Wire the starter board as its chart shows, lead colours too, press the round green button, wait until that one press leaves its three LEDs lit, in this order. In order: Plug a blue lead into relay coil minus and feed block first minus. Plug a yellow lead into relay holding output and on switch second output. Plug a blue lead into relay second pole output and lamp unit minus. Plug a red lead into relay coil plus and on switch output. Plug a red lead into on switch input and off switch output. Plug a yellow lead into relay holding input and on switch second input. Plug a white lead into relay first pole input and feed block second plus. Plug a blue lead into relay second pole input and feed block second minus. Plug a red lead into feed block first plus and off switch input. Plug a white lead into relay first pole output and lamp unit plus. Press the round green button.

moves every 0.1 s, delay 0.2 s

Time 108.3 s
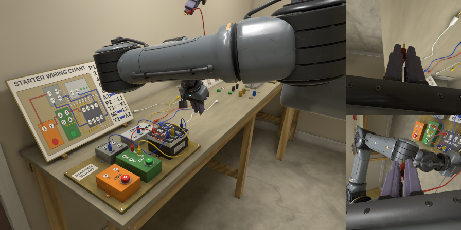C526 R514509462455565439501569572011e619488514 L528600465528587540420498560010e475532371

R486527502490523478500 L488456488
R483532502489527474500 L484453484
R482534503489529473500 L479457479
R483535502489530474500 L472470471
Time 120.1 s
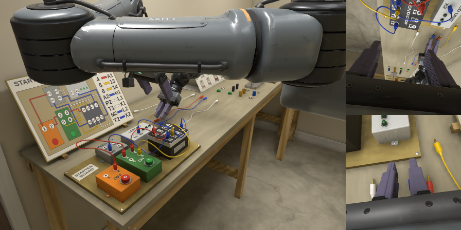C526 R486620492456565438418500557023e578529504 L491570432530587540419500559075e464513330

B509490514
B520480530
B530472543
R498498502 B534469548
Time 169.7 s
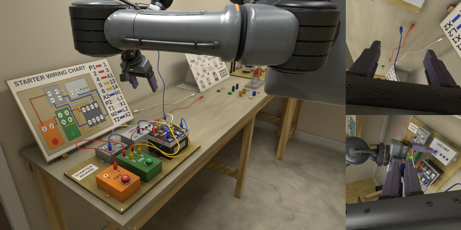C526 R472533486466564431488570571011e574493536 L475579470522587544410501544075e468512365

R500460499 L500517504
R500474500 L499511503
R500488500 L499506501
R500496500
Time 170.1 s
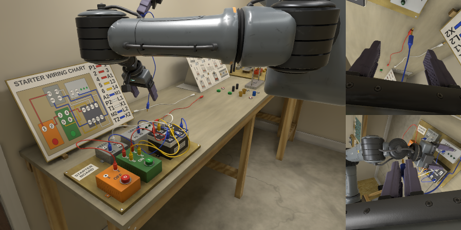C526 R472512486466564431488569571011e573483532 L475588472522587544410500544075e469517369

hold
hold
hold
hold
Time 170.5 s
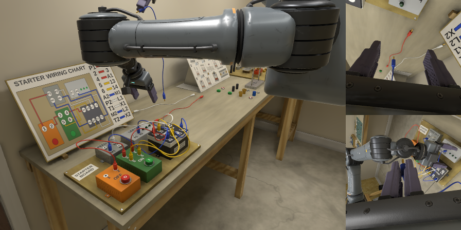C526 R472508486466564431488569571011e573481531 L475590473522587544410500544075e469518369

hold
hold
hold
hold
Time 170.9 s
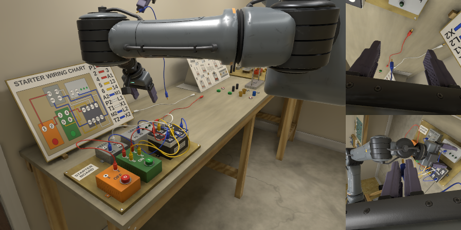C526 R472508486466564431488569571011e573481531 L475590473522587544410500544075e469518369

hold
hold
hold
hold
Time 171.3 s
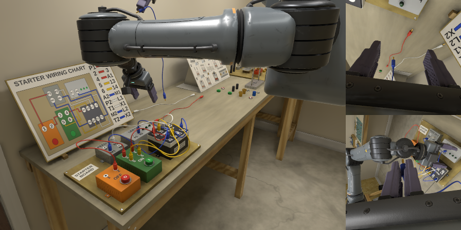C526 R472508486466564431488569571011e573481531 L475590473522587544410500544075e469518369

hold
hold
hold
hold
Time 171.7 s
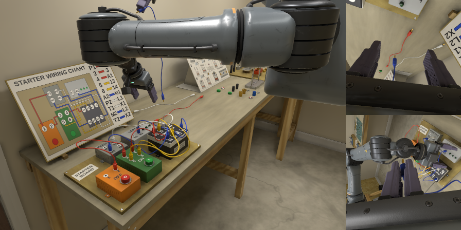C526 R472508486466564431488569571011e573481531 L475590473522587544410500544075e469518369

hold
hold
hold
hold
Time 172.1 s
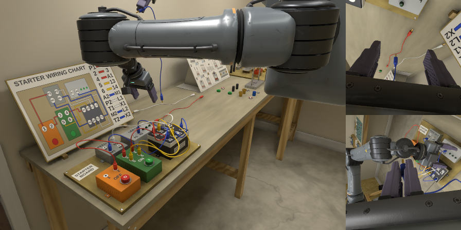C526 R472508486466564431488569571011e573481531 L475590473522587544410500544075e469518369

hold
hold
hold
hold
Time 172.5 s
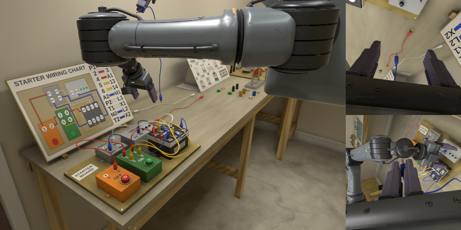C526 R472508486466564431488569571011e573481531 L475590473522587544410500544075e469518369

hold
hold
hold
hold
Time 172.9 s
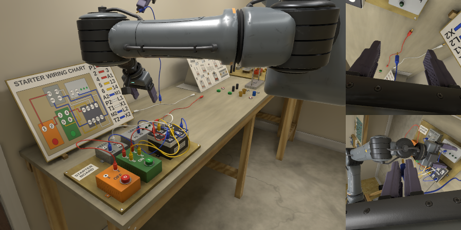C526 R472508486466564431488569571011e573481531 L475590473522587544410500544075e469518369

hold
hold
hold
hold
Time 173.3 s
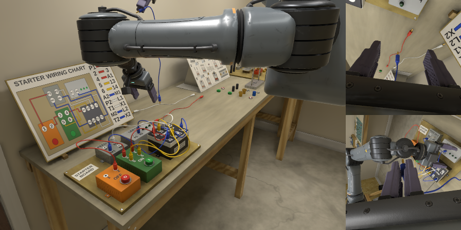C526 R472508486466564431488569571011e573481531 L475590473522587544410500544075e469518369

hold
hold
hold
hold
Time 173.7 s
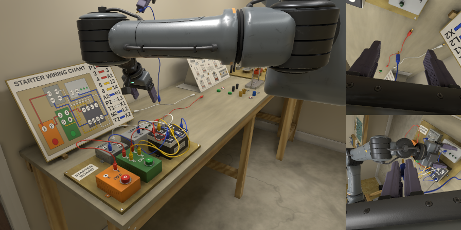C526 R472508486466564431488569571011e573481531 L475590473522587544410500544075e469518369

hold
hold
hold
hold
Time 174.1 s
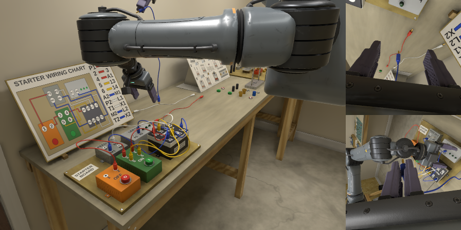C526 R472508486466564431488569571011e573481531 L475590473522587544410500544075e469518369

hold
hold
L504505506500500500460
L507511514500501499460
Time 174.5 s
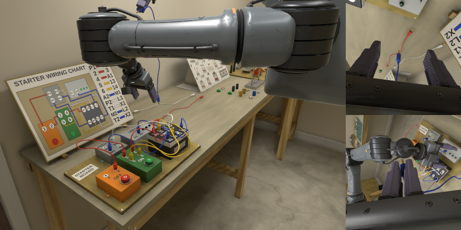C526 R472508486466564431488569571011e573481531 L475590473522587544410500544075e469518369

L511518523501501498460
L514521528
L515517528500500499466
L513510526
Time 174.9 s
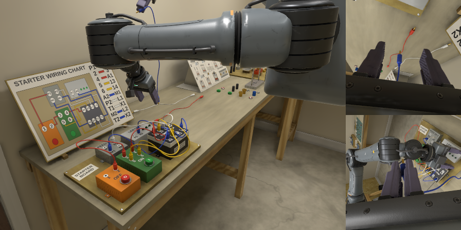C526 R472508486466564431488569571011e573481531 L478596480524586545410502545054e471521375

L510504521
L508501515
L504500509
L502500504501500500472
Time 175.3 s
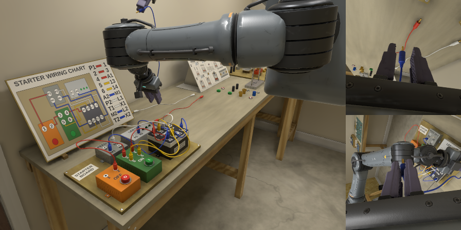C526 R472508486466564431488569571011e573481531 L484600491525586545411503545027e477524388

hold
L500500500
hold
hold
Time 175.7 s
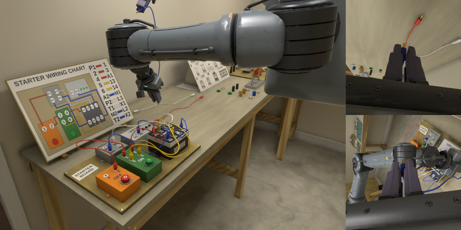C526 R472508486466564431488569571011e573481531 L485600492525586545411502545010e477524389

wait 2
R501505500499503496500 L500492498
R502511499498508491500 L499483495
R504518498497515484500 L498471490e492481488
R506524498495520479500e502508504 L499461487
